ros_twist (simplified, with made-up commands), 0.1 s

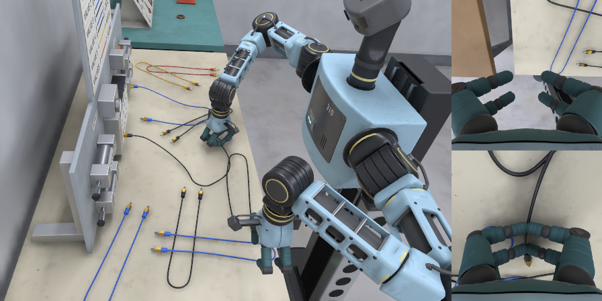R 329 -280 -1, 0 0 -100, 83 55 0, 0, tips 19 -5 108, 19 6 108, -19 5 108, -19 -5 108. L 314 304 192, 0 0 -100, 0 -100 0, 36, tips 19 26 111, 19 -26 110, -19 -26 110, -19 26 110. Base. Camera 523 717 842, -17 -74 -65, -99 13 11

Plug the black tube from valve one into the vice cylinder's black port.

right_twist: {linear: {x: 0.052, y: 0.057, z: 0.178}, angular: {x: -0.03, y: -0.03, z: 0.27}}
right_gripper: {position: 0.000}
right_thumb: {thumb_x: 0.000, thumb_y: 0.000, thumb_z: 0.000}
right_index: {index_x: 0.000, index_y: 0.000, index_z: 0.000}
right_middle: {middle_x: 0.000, middle_y: 0.000, middle_z: 0.000}
right_ring: {ring_x: 0.000, ring_y: 0.000, ring_z: 0.000}
left_twist: {linear: {x: 0.000, y: 0.000, z: 0.000}, angular: {x: 0.00, y: 0.00, z: 0.00}}
left_gripper: {position: 0.036}
left_thumb: {thumb_x: 0.000, thumb_y: 0.000, thumb_z: 0.000}
left_index: {index_x: 0.000, index_y: 0.000, index_z: 0.000}
left_middle: {middle_x: 0.000, middle_y: 0.000, middle_z: 0.000}
left_ring: {ring_x: 0.000, ring_y: 0.000, ring_z: 0.000}
cmd_vel: {linear: {x: 0.000, y: 0.000}, angular: {z: 0.00}}
